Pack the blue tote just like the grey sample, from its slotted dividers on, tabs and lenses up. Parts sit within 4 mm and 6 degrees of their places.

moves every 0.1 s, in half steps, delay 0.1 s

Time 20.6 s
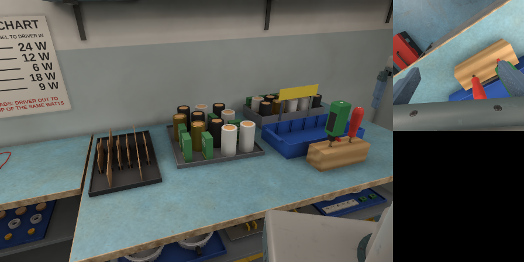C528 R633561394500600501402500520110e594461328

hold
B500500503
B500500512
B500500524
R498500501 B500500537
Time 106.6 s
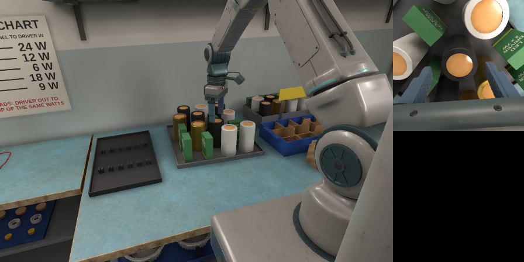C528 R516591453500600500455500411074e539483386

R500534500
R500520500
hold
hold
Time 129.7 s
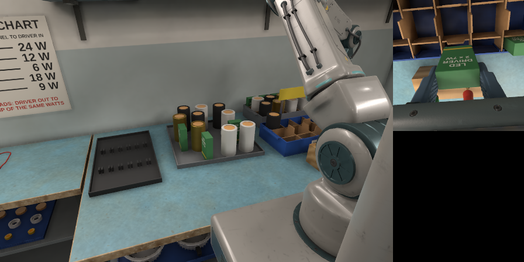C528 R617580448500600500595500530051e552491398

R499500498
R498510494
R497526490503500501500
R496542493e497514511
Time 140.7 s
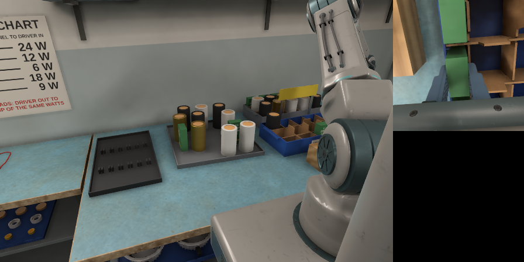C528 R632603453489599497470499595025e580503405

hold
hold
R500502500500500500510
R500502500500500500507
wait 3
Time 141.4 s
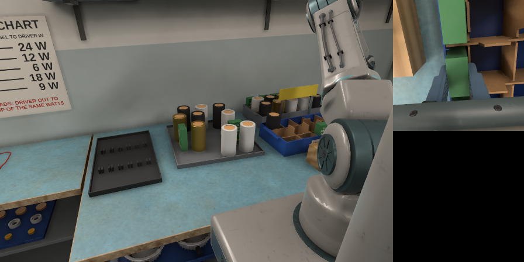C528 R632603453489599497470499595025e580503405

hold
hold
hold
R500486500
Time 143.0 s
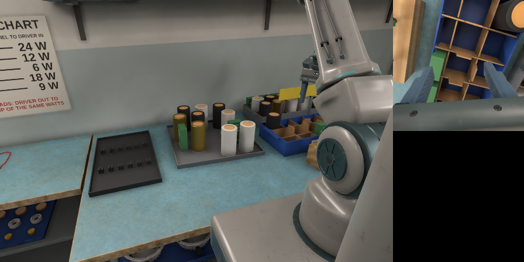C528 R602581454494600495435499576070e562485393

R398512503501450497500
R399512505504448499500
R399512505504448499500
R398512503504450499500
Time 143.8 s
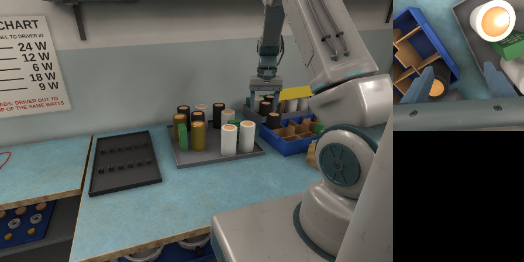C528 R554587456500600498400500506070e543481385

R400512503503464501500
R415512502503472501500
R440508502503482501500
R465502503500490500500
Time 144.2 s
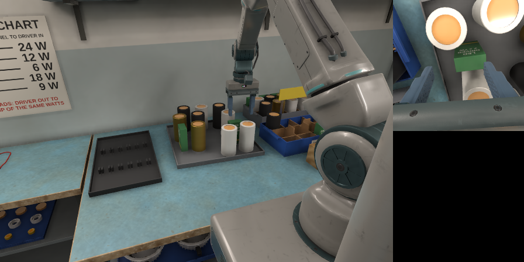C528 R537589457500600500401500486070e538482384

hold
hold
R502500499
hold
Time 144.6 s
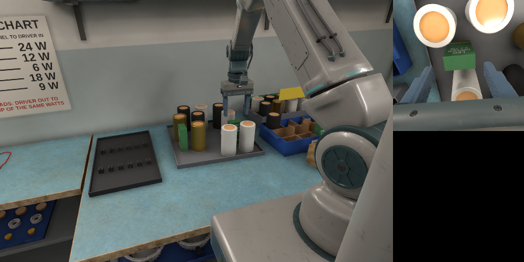C528 R534589457500600500401500483070e536483384

R500508500
R498522501501498502500
R498536501
R501548502
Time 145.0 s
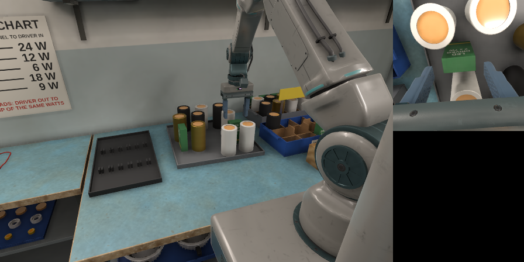C528 R534592457499600500402499482070e536483385

R500548500502498499500
R498538501
R500524500
R500512500
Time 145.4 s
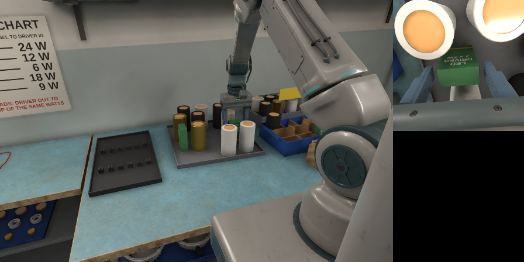C528 R534601457500600501402500481070e535487389

hold
hold
R500500500500500500460
R500500500500500500460
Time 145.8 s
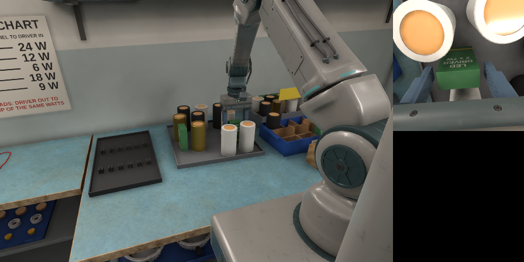C528 R534602457500600501402500481069e535488390

R500500500500500500460
R500500500500500500490
R500496500500500500490
R500478500500500500490
R500454500
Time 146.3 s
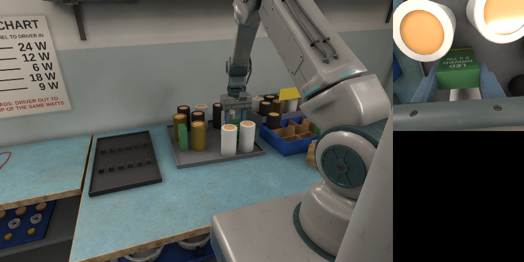C528 R534602457500600501402500481051e535488390

R500426500
R501406502
R504398501
R511402496
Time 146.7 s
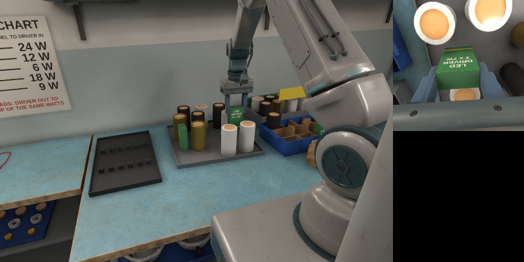C528 R534585457500600501402500481051e537482384

R532420488
R554444479498498501500
R577474471498494501500
R590498467500492500500e533480479
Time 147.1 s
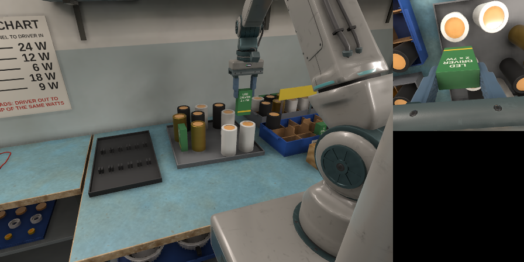C528 R543570454499600501402500480051e542474376

R595514463500492500500
R593520464500494500500
R593524464497494499500
R593528464497492499500
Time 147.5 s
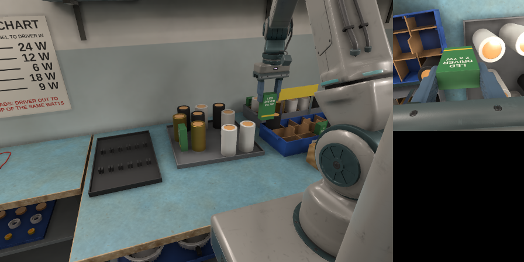C528 R563573446499600500403499475051e550470372

R590534465500494500500
R582538467500496500500
R556536478499496498500
R530530488
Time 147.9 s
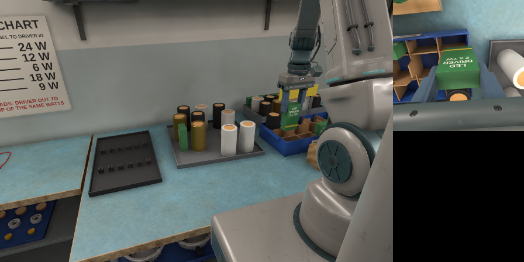C528 R582581439499600500404499471051e558470373

R511516494
hold
R500500500
hold
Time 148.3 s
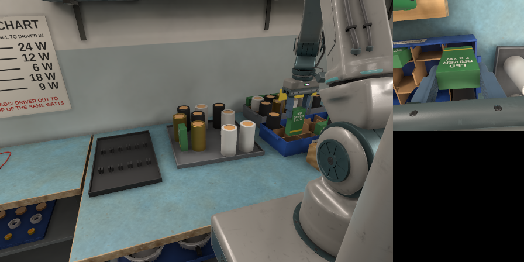C528 R584584438500600500405500470051e559471375

hold
hold
R499510498
R499524496
R499538496
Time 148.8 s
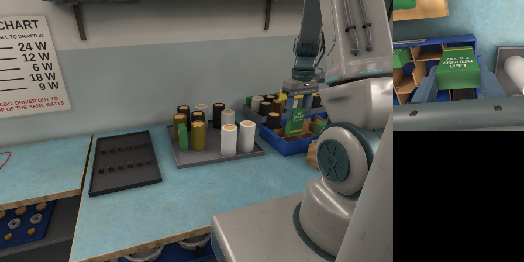C528 R584585438500600500405500470051e559471375

R499546498503498501500
R500552500
R500552500500500500500
R500542500
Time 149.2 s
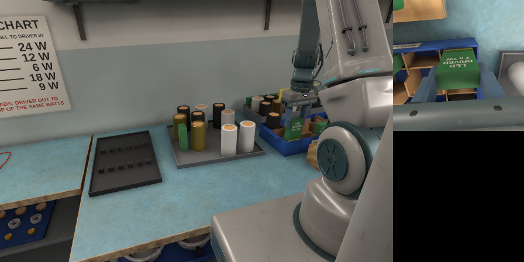C528 R584594438500600501405500469051e560474380

R500530500
R499522498
R500516500
R500508500
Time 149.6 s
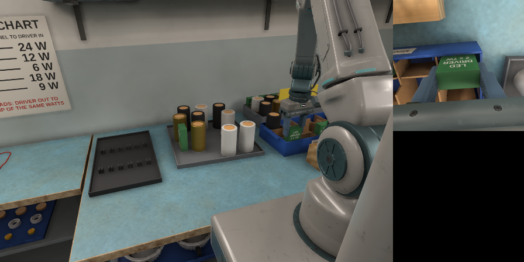C528 R583602438500600500405500469051e560478385

hold
hold
R500500500500500500510
R500500500500500500507
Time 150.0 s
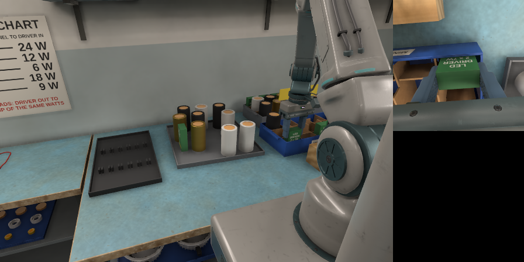C528 R583603438500600500405500469057e561478386

hold
hold
R500488500
R500466500e490486482
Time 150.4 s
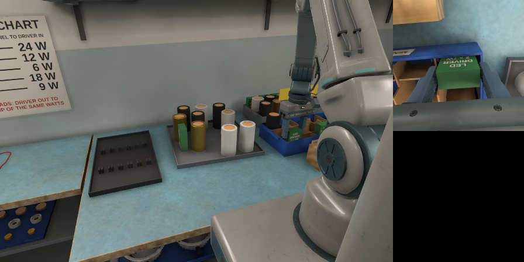C528 R583603438500600500405500469058e561478386

R494440502
R482420504500498500500
R459420505500494500516
R431438507500488500500
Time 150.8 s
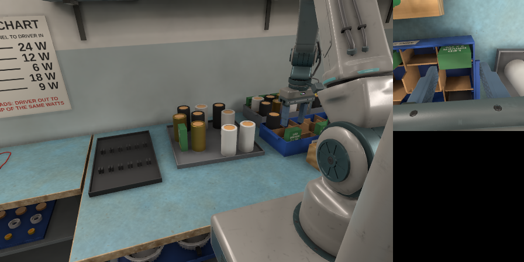C528 R581589438500600501405500468058e558473378

R409464510500482500500
R399484511498478501500
R396498510498476501500
R394506511500474500500
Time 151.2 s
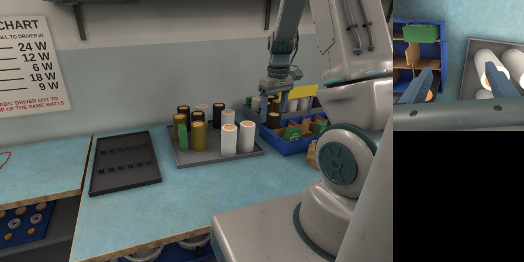C528 R561582440500600500411500455074e552470372

R394506511500472500500
R396506510500472500500
R396508510500472500500
R394508511501472502500
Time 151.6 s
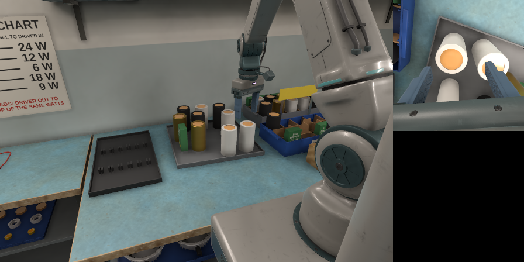C528 R538583442500600500422500438074e545472373

R394506511501474502500
R397506512500474500500e454524513
R397508512500476500500e452526513
R396508510500478500500e454528515
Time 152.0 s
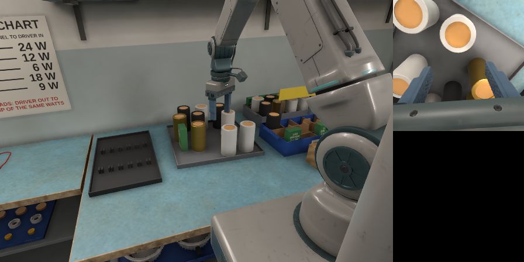C528 R515585445500600500436500423074e536476375

R413506509500484500500e462526512
R439504505501490502500e473520509
R465502503501494502500
hold
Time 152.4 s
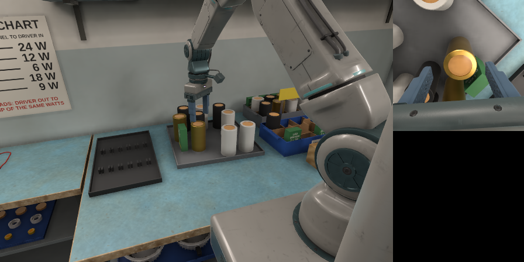C528 R499586446500600500444500417074e528481378

R498500501
hold
hold
R501512502
R501526502
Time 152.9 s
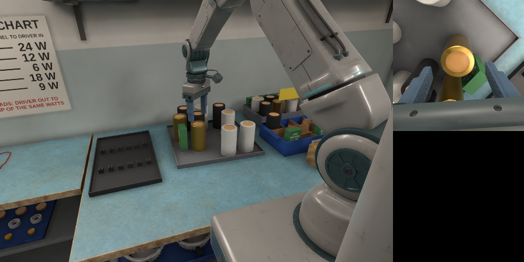C528 R498586446500600500445500417074e527482378

R501540502
R499544503
R500540500
R500530500
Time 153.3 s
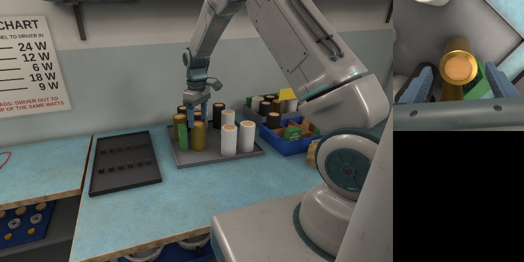C528 R498593447500600500445500417074e525485381

R500516500
hold
R500500500
R500498500500500500460
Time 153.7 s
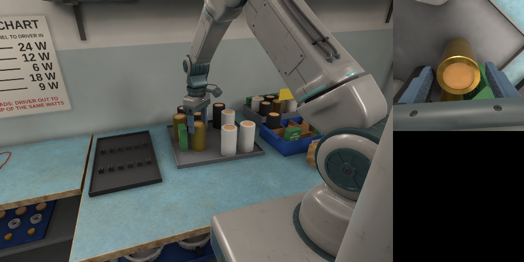C528 R498598447500600500445500417074e524487383

R500500500500500500460
R500500500500500500460
R500500500500500500490
R500496500500500500490
R500476500500500500490
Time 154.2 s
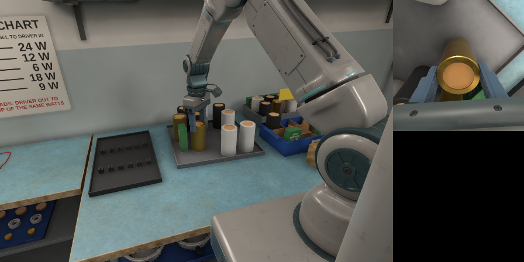C528 R498598447500600500445500417055e524487383

R500448500
R502416499
R507396502
R529396505500502500500
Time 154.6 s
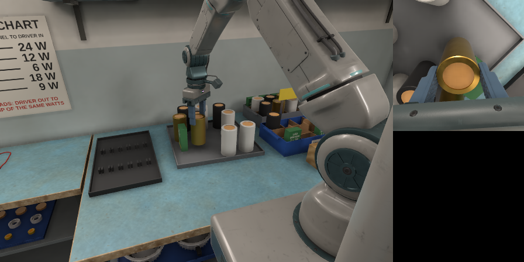C528 R498588447500600500445500417055e527483379

R555412508500504500500
R581438512500504500500
R600460512500506500500
R607478514500508500500
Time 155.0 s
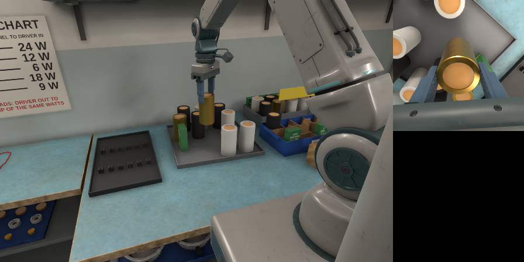C528 R509569448500600500443500418055e535475373

R609488513500508500500
R611492513500508500500e532492502
R611494513500508500500
R611492513500508500500
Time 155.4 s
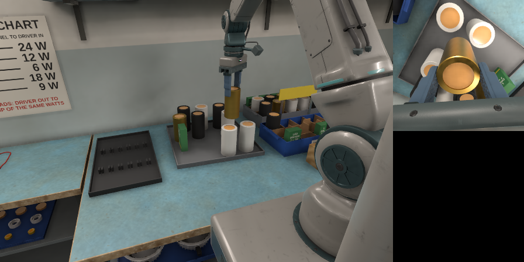C528 R532566451500600500438500421055e544472373

R611494513499510498500
R609494513499510498500
R609494513500510500500
R611492513500510500500
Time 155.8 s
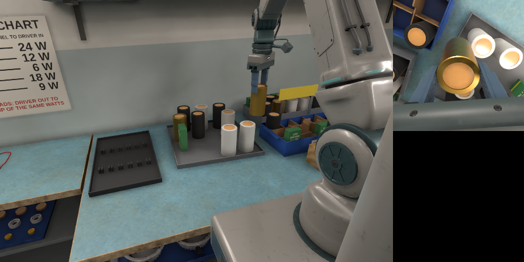C528 R556565454500600500433500426055e552472375

R611492513500508500500
R609494513500508500500
R609494513502508499500
R611496513500508500500
